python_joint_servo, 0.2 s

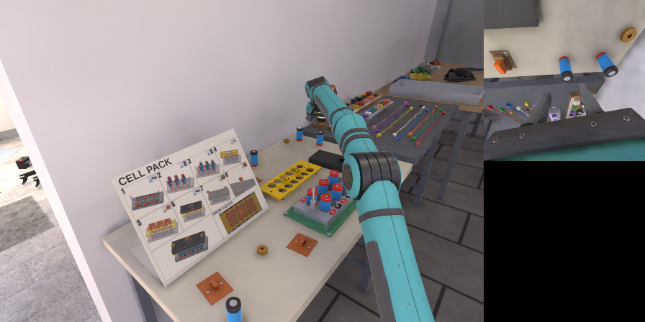R joints 66 45 40 -17 68 33, 456 -1029 127, -6 -52 -85, 99 -11 0, 52. Base. Camera 292 273 605, 36 -81 -46, -92 -39 -5
arm.servo_j([1.149, 0.787, 0.690, -0.296, 1.185, 0.577])
arm.gripper.move(0.052)
base.move(0.000, 0.000, 0.000)

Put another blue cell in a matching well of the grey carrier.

arm.servo_j([1.159, 0.874, 0.558, -0.271, 1.218, 0.538])
